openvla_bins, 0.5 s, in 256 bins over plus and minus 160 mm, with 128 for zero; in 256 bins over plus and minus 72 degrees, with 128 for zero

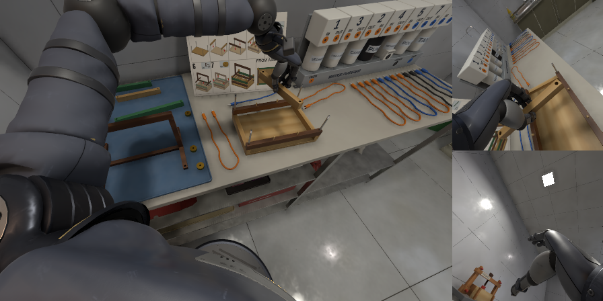R 137 -372 -62, 23 -79 57, -5 -60 -80, 96, tips 15 -12 123, 21 106 124, 4 106 125, -13 107 122, -28 104 102. L 173 -201 551, -1 58 82, -93 29 -22, 13, tips 16 -30 125, 21 -59 126, 4 -57 125, -12 -54 122, -27 -55 110. Base. Head 25 55. Camera 523, 0 -57 -82

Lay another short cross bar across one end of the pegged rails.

128 128 128 128 128 128 255 128 128 128 128 128 128 128 128 128 128 128 128 128 128 128 224 125 143 128 139 144 0 128 128 128 128 128 128 128 128 128 128 128 128 128 128 128 128 128 128 128 128
